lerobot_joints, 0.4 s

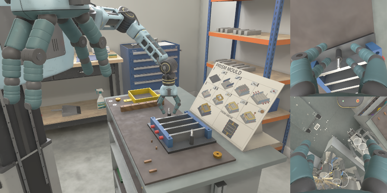R joints -43 132 60 104 -59 90 138, 427 -196 455, 0 0 -100, 0 100 0, 112, tips 19 -66 131, 19 66 131, -19 66 131, -19 -66 131. L joints 68 93 -111 96 -93 46 27, 294 531 71, 2 -2 -100, 92 40 1, 47, tips 18 32 132, 19 -31 131, -19 -25 131, -19 25 131. Torso joints 886. Base. Camera 658 -402 539, -44 82 -37, 89 46 -3
{"right_j1.pos": -42.8, "right_j2.pos": 132.3, "right_j3.pos": 59.9, "right_j4.pos": 104.3, "right_j5.pos": -58.7, "right_j6.pos": 90.0, "right_j7.pos": 138.4, "right_grip.pos": 100, "right_thumb_x.pos": 18.6, "right_thumb_y.pos": -65.9, "right_thumb_z.pos": 131.2, "right_index_x.pos": 18.6, "right_index_y.pos": 65.7, "right_index_z.pos": 131.2, "right_middle_x.pos": -18.6, "right_middle_y.pos": 65.7, "right_middle_z.pos": 131.2, "right_ring_x.pos": -18.6, "right_ring_y.pos": -65.7, "right_ring_z.pos": 131.2, "left_j1.pos": 67.9, "left_j2.pos": 93.5, "left_j3.pos": -110.9, "left_j4.pos": 96.2, "left_j5.pos": -93.4, "left_j6.pos": 46.3, "left_j7.pos": 27.4, "left_grip.pos": 42, "left_thumb_x.pos": 18.4, "left_thumb_y.pos": 32.2, "left_thumb_z.pos": 131.8, "left_index_x.pos": 18.6, "left_index_y.pos": -31.3, "left_index_z.pos": 131.4, "left_middle_x.pos": -18.6, "left_middle_y.pos": -25.3, "left_middle_z.pos": 130.8, "left_ring_x.pos": -18.6, "left_ring_y.pos": 25.4, "left_ring_z.pos": 130.7, "t1.pos": 886.2, "forward.pos": 0.0, "left.pos": 0.0, "turn_left.pos": 0.0}

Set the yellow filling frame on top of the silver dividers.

{"right_j1.pos": -42.6, "right_j2.pos": 132.5, "right_j3.pos": 60.1, "right_j4.pos": 104.0, "right_j5.pos": -58.5, "right_j6.pos": 90.3, "right_j7.pos": 138.4, "right_grip.pos": 100, "right_thumb_x.pos": 18.6, "right_thumb_y.pos": -65.8, "right_thumb_z.pos": 131.2, "right_index_x.pos": 18.6, "right_index_y.pos": 65.7, "right_index_z.pos": 131.2, "right_middle_x.pos": -18.6, "right_middle_y.pos": 65.7, "right_middle_z.pos": 131.2, "right_ring_x.pos": -18.6, "right_ring_y.pos": -65.7, "right_ring_z.pos": 131.2, "left_j1.pos": 70.4, "left_j2.pos": 101.5, "left_j3.pos": -107.9, "left_j4.pos": 101.1, "left_j5.pos": -94.0, "left_j6.pos": 53.1, "left_j7.pos": 25.8, "left_grip.pos": 88, "left_thumb_x.pos": 18.4, "left_thumb_y.pos": 58.2, "left_thumb_z.pos": 131.4, "left_index_x.pos": 18.6, "left_index_y.pos": -57.3, "left_index_z.pos": 131.3, "left_middle_x.pos": -18.6, "left_middle_y.pos": -56.7, "left_middle_z.pos": 131.5, "left_ring_x.pos": -18.6, "left_ring_y.pos": 57.1, "left_ring_z.pos": 131.5, "t1.pos": 883.5, "forward.pos": 0.0, "left.pos": 0.0, "turn_left.pos": 0.0}
